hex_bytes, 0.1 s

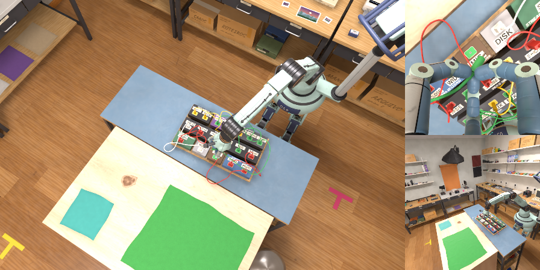R 97 1451 521, -21 98 -3, 13 6 99, 5, tips 0 -10 134, 10 6 129, -7 6 134. Base. Camera 1626, 2 92 38, 100 -2 0

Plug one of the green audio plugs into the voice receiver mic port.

7F980481383F74E86EF8E800800800800800800800800800800800800
